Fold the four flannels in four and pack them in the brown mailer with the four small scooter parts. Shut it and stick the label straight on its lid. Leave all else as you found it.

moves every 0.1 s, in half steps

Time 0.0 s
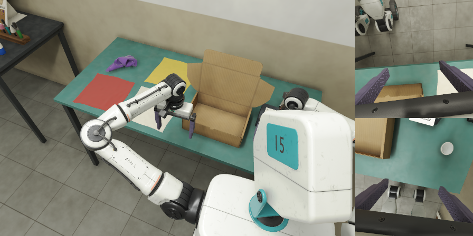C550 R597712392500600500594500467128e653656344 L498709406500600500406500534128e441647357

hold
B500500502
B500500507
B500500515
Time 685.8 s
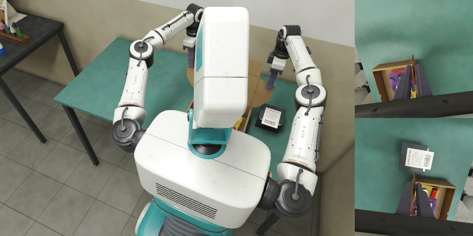C550 R603692457500600500460500408007e601635382 L517692493500600500540500592008e467636438

hold
hold
R499500498500508500500 L499500498500494500500
R497500495500516500500 L498500493500484500500
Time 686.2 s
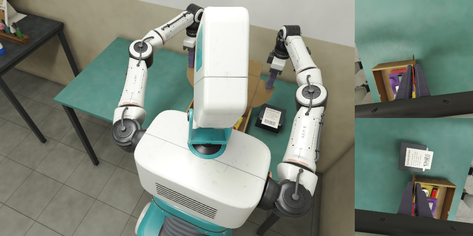C550 R603692456500600500456500410007e601634382 L517692493500600500536500593008e467636438

R496498493500522500500 L496500491500478500500e486490497
R494498490500526500500 L496500489500474500500
R493500488500530500500 L497498487500470500500
R493500488500532500500 L497498485500468500500
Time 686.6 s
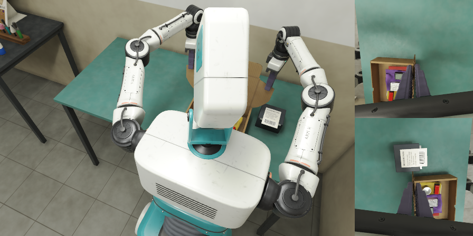C550 R602692454500600500439500421008e604633380 L516692490500600500516500599008e464634438

R490500489500532500497 L499500485500468500500
R490500489500532500500e511484488 L499500485498468500497
R486498489500534502500 L502500484498468500500
R484498490500536502507 L504500482498464500500
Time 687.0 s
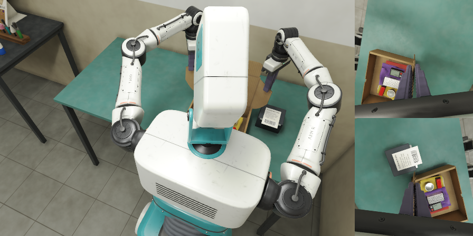C550 R599692452500600500421500438003e607630378 L516692488500600500491500600009e461633438

R485500492502538500500 L504500482500464500507
R489500493500528500500 L503500486500472500500
L501500496
R496500501500504502500
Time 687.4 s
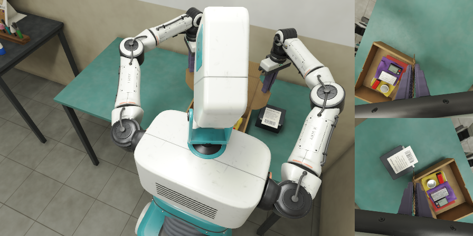C550 R598692451501600500412501452006e608628377 L517692485499600500476500597007e459633438

hold
hold
R500500500500500500500 L500500500500500500500
hold
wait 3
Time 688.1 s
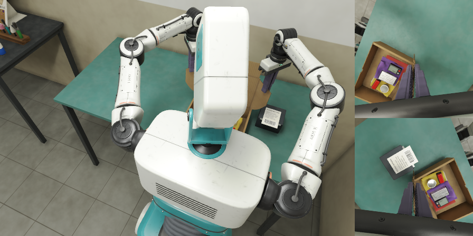C550 R598692451501600500412501452007e608628377 L517692485499600500476499597007e459633438

R497500495500508502500 L499500496498490500500
R494500490500516502500 L498498491499480498500
R492498490500524500500 L498498489500474498500
R490498491500530500500 L501498488500470500500
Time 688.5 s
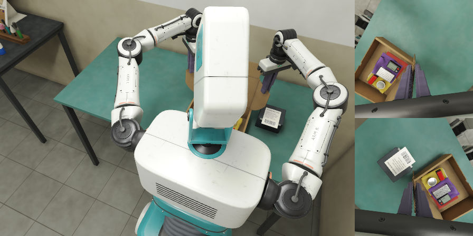C550 R597692449500600500406500465007e610627375 L516692484500600501462500592008e457633438

R487498493500534500500 L503498486498466500500
R485498494500536502500 L506498485498462500500
R484498496500538502500 L508498485500462500500
R484500496500538500500 L508498485500462500500e500492498
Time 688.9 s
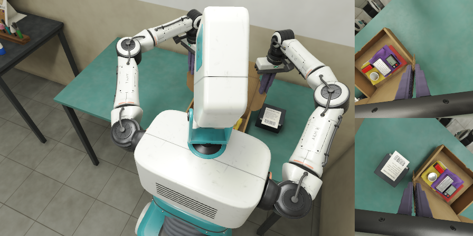C550 R594692448500600500400500492007e610626375 L518692481500600500438500579008e457632437

R484500496500536500500 L509500488498462500500e501490496
R484500498500536502500 L509498488498464500500
R484500500500536502500 L511498488500464500500
R484500500500538500500 L511500488500462500500
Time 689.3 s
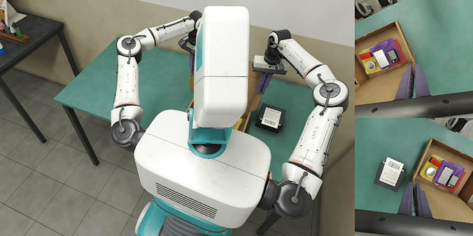C550 R591692448500600500402500519007e608625375 L520692478500600500419500559008e457630437

R484500500500538500500 L511500490500462498500
R483500502500536500500 L512500493500462498500
R485500503500536500500 L512500493500462500500
R485500505500536500500 L514500493498464500500
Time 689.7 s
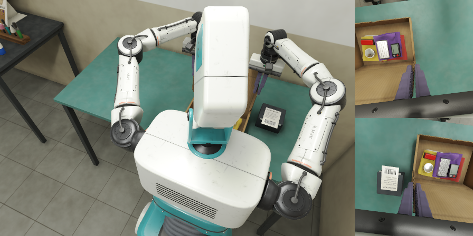C550 R587692448500600500411500545006e606624376 L522692476500600500406500534008e458630437

R484500506500536500500 L514500493498464500500e511490496
R484500506500536500500 L514500493500464500500
R488500507500536500500 L514500495500464500500
R488500507500534500500 L513500497500466500500
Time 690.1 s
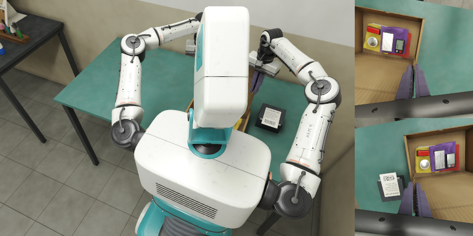C550 R585692450500600500426501568006e603623377 L525692475500600500400500508007e461628436

R488500507500530500500 L511500498500470500500
R490500508501528502500 L511500498500472498500
R492500506501526502500 L510500500500474498500
R492500506500522500500 L510500500500476500500
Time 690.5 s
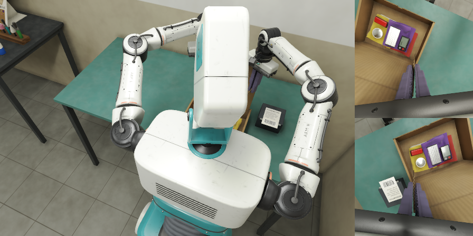C550 R583692451500600500442500581006e601624378 L528692475500600500401500487007e463628436

R492500506500518500500 L508500500500480500500
R495500505500514500500 L506500499500486500500
R497500503500508500500 L502500500500492500500
hold
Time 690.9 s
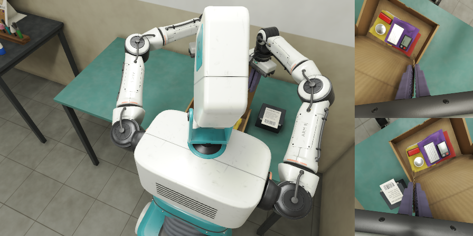C550 R582692452500600500449500586006e599624379 L529692475500600500402500478007e464628436

L500500500
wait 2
R500500498500492500510 L498500500500510500509
R503500497500480500522 L496500499500520500521
R503500497500472500500 L494500501500528500500e494498499
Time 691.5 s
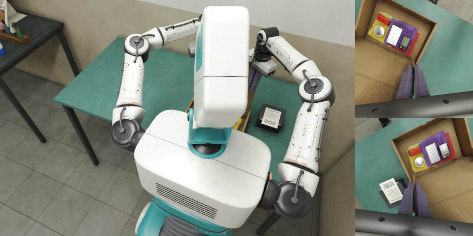C550 R582692452500600500443500582006e600624379 L528692475500600500401500486015e464628436

R505500495500466500530e506494493 L494500501500534498522
R506500493500464500500 L492498500500536498500
R506498493500464500504 L490498500500536500503
R508500494500468502500 L489500502500530502500
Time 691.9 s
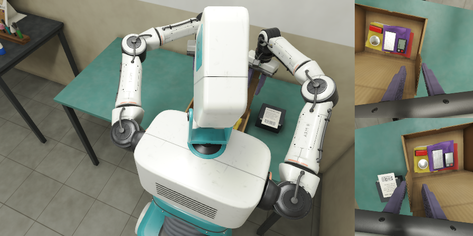C550 R583692450500600500423500564040e601623378 L526692475500600500401500512040e461629436

R508500494500476502500 L491500502500524500500
R505500497500488500500
L500500500500504500500
hold
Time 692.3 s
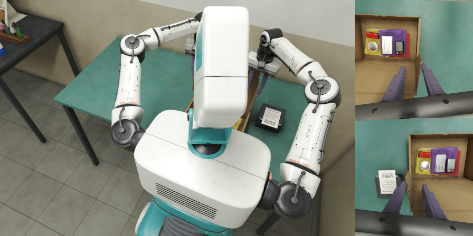C550 R584692450500600500417500555040e603623377 L525692475500600500403500523040e461629437

hold
hold
R501500496502498500497 L495502503500502498497
R499502494504498499500 L490502506502504499500
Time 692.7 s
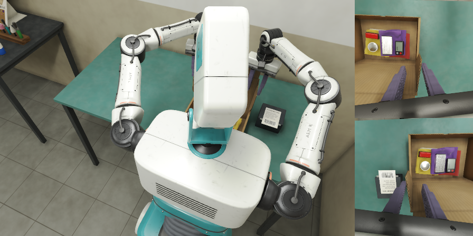C550 R584692449500600500416500555040e604623377 L525692475500600500403500524040e460629437

L493502504502504499500
R499500498500500500497 L498500501
L500500500500500500497
R500500500500500500497
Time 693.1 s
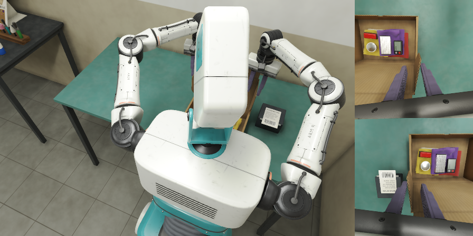C550 R584692449501600501416500554035e605622376 L524692476501600501403501526034e459629437

L500500500500500500497
R500500500500500500497
L500500500500500500497
R500500500500500500497
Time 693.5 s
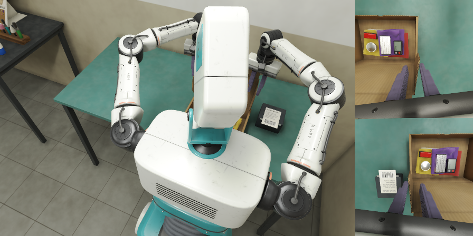C550 R584692449501600501416500554029e605622376 L524692476501600501403500526029e459629437

L500500500500500500497
R500500500500500500497
L500500500500500500497
R500500500500500500497
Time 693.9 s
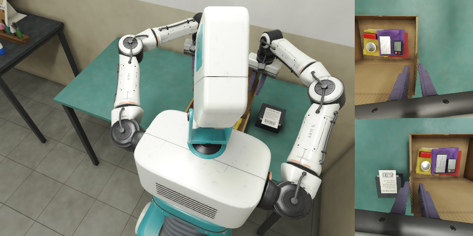C550 R584692449501600501416500554023e605622376 L524692476501600501403500526023e459629437

L502500500500500500497
R498500500500500500497
L500500498500500500497
R500500500500500500497
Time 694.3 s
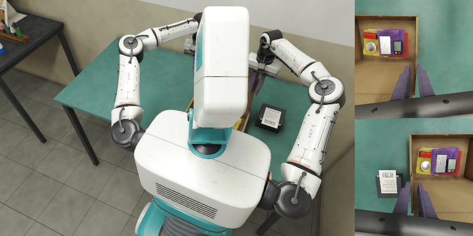C550 R584692449501600501416500554018e605622376 L524692476501600501403500526017e459629437

R500500502 L500500500500500500497
R500500502500500500497
L500500500500500500497
R500500500500500502497
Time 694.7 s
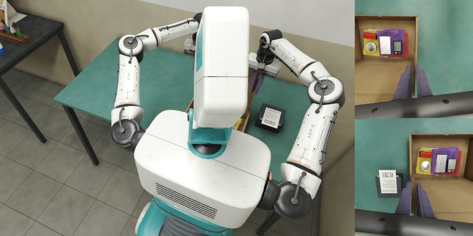C550 R584692449501600501416500554012e604622376 L524692476500600502403500526012e459629437

L502500500500500500497
R500500500500502500497
L500500500500500500497
R500500500500500500497 L500500500
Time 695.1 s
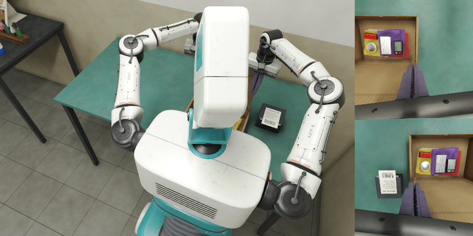C550 R584692449500600501416500555004e604622376 L524692476501600501404500526003e459629437

hold
L496500501500498500500
hold
hold
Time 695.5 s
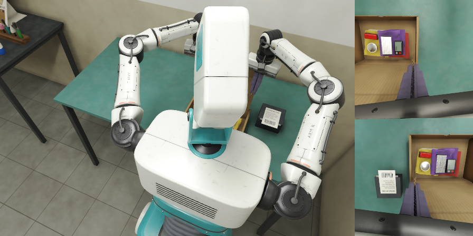C550 R584692449500600501416500554002e604622376 L524692475501600501404500527003e459629437

R504500499500502500507
hold
hold
hold
hold
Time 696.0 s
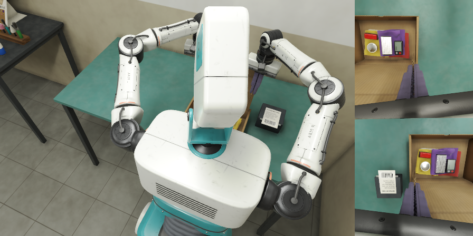C550 R584692449500600501416499554002e605622376 L524692475501600501404500527003e459629437

R501502496505502497500 L494502499504498499500
R500504492507502496500 L492504492507498498500
R497506487510502494500 L490504489509498496500e465488492
R496506483512502495500 L489506487512498495500e459488490
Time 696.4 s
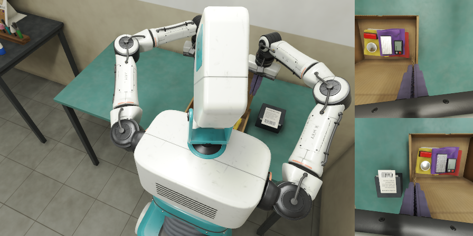C550 R583693447503600506416499554002e607620373 L524693474503600506404501527003e454628436

R494508480514502493500 L488508483514498493500
R493510478516502494500 L486510480516498494500
R493512478516502492500 L486512480516496494500
R495512478516502492500 L488512481516496492500
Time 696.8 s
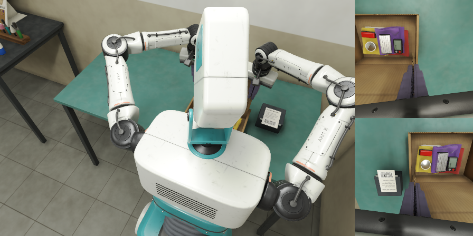C550 R581695443508598518416497554003e611614366 L522695469508598518404503527003e445627434

R495514478516502494500 L486514480516498492500
R493514478516502494500 L486514482516498494500
R493516478516502494500 L488516481516498494500
R493516480514502493500 L488516483514498493500
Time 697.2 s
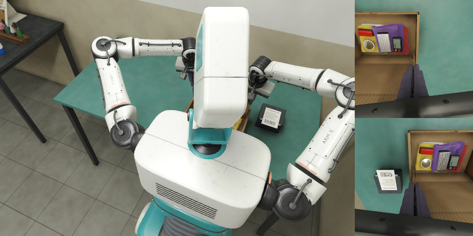C550 R579698439513594531416494553003e613609361 L520698465514594531404505527003e436628432

R494516480512502493500e489478487 L487516485512498495500
R495514485509502496500e488480489 L489514487510498494500
R498510489504500499500 L492510492505498497500
hold
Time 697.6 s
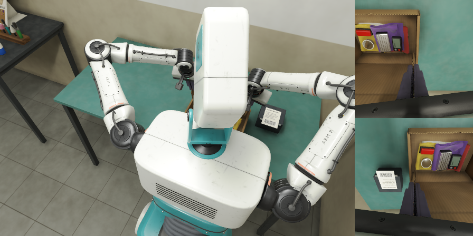C550 R578700436517591539415493552003e611605358 L518700462518590539404507528004e432630430

R503504497500502500500
hold
R502502499
R500502498 L498504500500498500500
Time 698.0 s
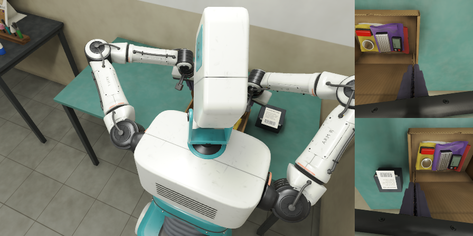C550 R578700435517590539415493552003e610605358 L518700462518591539404507528003e432630430

R499506494504502499500 L495508495504498499500
R495512488509502496500 L494512490509498496500
R494516484514502495500 L491516486514498493500
R494518482514502493500e493496502 L489520485514498493500
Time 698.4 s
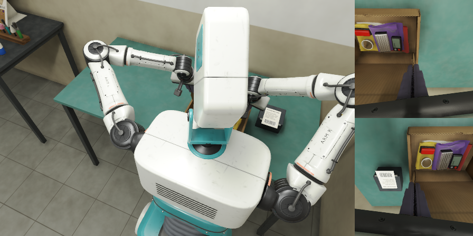C550 R577702433520587545415492552003e608603358 L517702460520587545404507528003e430631430

R494520482514500493500e502510511 L489522485514498493500
R494522484516502494500e499510514 L491522486514498493500
R494522484516502494500 L491524486514498493500
R495522486514502495500 L491524487514498493500
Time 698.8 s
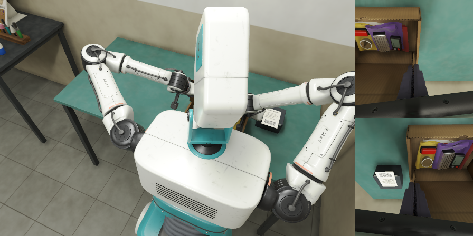C550 R575706430525579556415491551003e606604361 L516706457525579556405509529003e427635429

R497520487511500496500 L492522490512498495500
R498518489509500496500 L494518490509498496500e501510504
R498514493507502498500 L496516493507498496500e499508504
R499510496504502499500e503516513 L495512495505500497500
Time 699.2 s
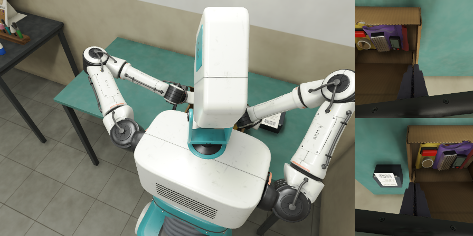C550 R575710428528573563414490550002e604607365 L515709454528572563405511530003e427638430

R500506498
L498504500
hold
hold
L498504501498498500512
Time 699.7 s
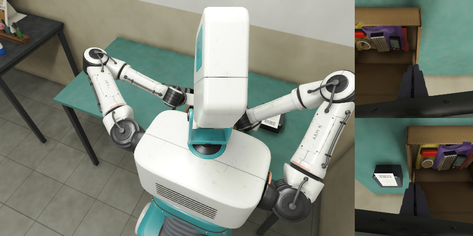C550 R574710427528572563414489550002e605608366 L515710454529571564405511530003e427638430

L496504501498498500525
L491502504
L491502504
L497500503
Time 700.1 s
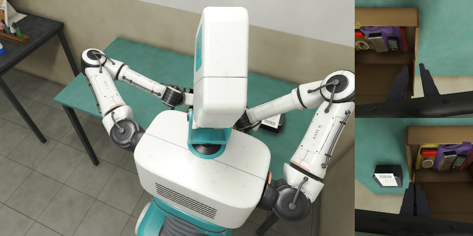C550 R574710427528572563414489550002e605608366 L513710455528572564405511530028e425639430

hold
L500500500
hold
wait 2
L494502482491500504500
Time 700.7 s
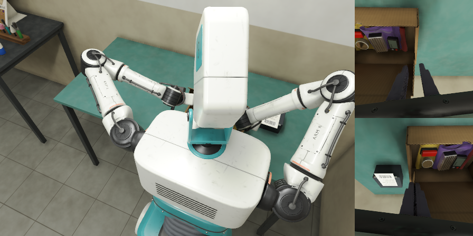C550 R574710428528572563414489550002e605608365 L513711454528573563405511529028e425639430

R500500500 L488504466480500507500
L484506463477500511500
L485506468477500511500
L487504476477500511500e499482494
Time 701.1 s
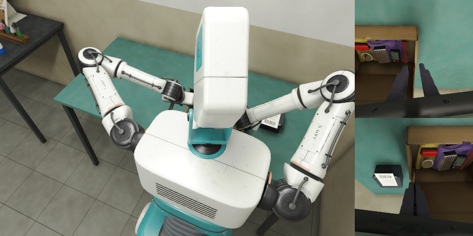C550 R574710428528572563414490550002e605608365 L510712447522584550404509528028e424636428

L487504485479500509500e498482493
R500500500502500500500 L484502496485500501500
L478500507489500493500
L465498516492500490500
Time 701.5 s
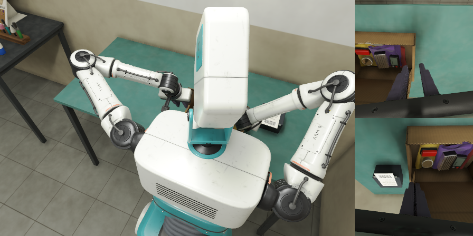C550 R574710428528572563414489550002e605608365 L505712447523589540404512527028e418636425

L458496521495500488500
L460496521495500488500
L466494521493500488500
R500502500e505508505 L478494515489498485500
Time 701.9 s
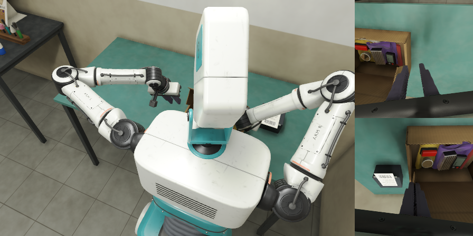C550 R574710428528572563414489550002e605608365 L497711451531588535406523526028e404645414

R500502498502500499500e508514508 L485492511485498478500
R499504498504500499500e504514507 L491490510483498475500
R499506498e501510506 L493488511482496473500
R499506498504502501500e504512509 L494488509482496473500
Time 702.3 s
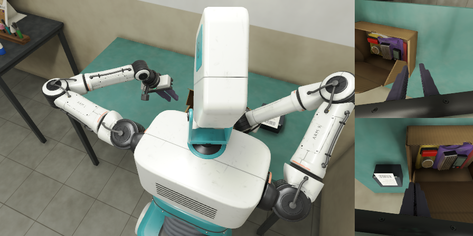C550 R574711427529570565414489550002e606610367 L496708453547584525412544519028e397652405

R499506498504500499500e508518510 L494486509484496473500
R499506498502500499500e510522509 L496486507483496475500
R499506498502500500500e513522507 L499486506481496475500
R499506498502500500500e513522507 L501486506482496473500
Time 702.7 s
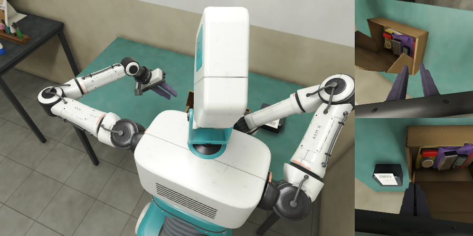C550 R574712427530568567414489550002e607615369 L495705455563576515422562510028e393656399

R499506498502500499500e510522509 L499486504482498473503
R499506498502500499500 L501486502484498473500
R499506498502500500500 L502488500481498475500
R499506498502500500500 L503490497477500476500
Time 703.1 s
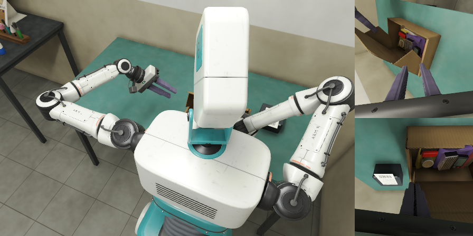C550 R574713426531566569414488550002e608618371 L495702455577564506436577499031e392658396

R499506498502500500500e506520508 L506490493472506479500
R499508498502500499500 L506490491470508480500
R500508498504500499500 L509488490470508480500
R500506498 L509488488470508478500
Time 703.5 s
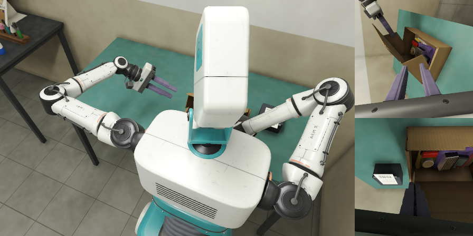C550 R573714426532563571414488549002e608621373 L496700453585551489448584484031e394656400

R500506500502500500500 L509488490472508479500
R500506500502500500500 L508490492477506482500
R500506500e503512503 L508492494482506488500
R500504500500500500500e508514502 L508494494484506490500e510508517
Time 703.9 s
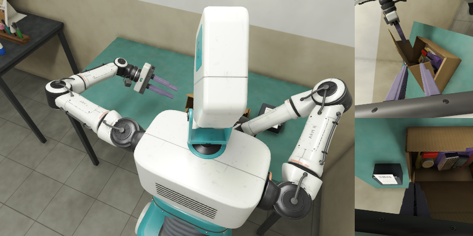C550 R573715425532562572414488549002e608623374 L498698451590537477457586473031e397654405

R500504500e508514502 L508496492486504490503e507518512
R500504500500500500500e504508501 L506498491488504491500e504522507
Re502504500 L503496495489504493500e505524505
L503496495489502493500e505524503
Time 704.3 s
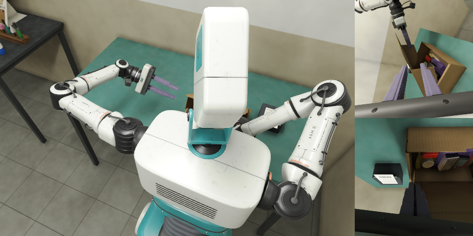C550 R573715425532561572414488549002e608625375 L499697450591530472461586466034e398658408

R500502500500500502500e502502499 L505498495489502493500e503526503
Re502498499 L505496495491502494500
L505498495489502493500e506526501
L508492492484504488500e509544504
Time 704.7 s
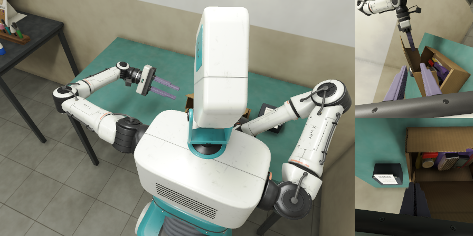C550 R573715425532561572414488549002e608624375 L500696449592522468465585459034e399663408

L511494488477506484500e515558506
L516490485474508481500e519566505
L516490483472508479500e524572502
L513492487479506485500e519554498
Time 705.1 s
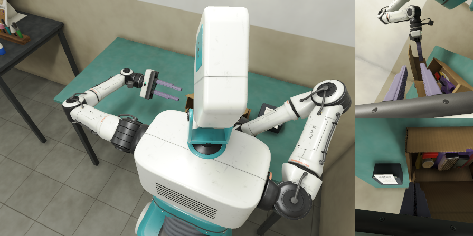C550 R573715425532561572414488549002e608624375 L503694445592502460474580445034e403677409

L506498493489502493500
hold
hold
L502498500500500500497
